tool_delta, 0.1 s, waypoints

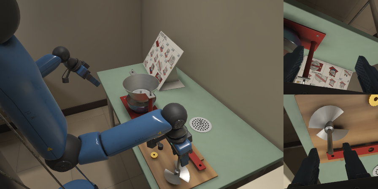R 131 589 429, 19 98 8, -38 0 92, 44. L -278 535 891, 44 83 36, -63 0 78, 94. Base. Camera 721, -1 58 81, 100 2 0

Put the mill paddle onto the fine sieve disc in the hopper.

R508500536500500500500 L500499500 B500500500
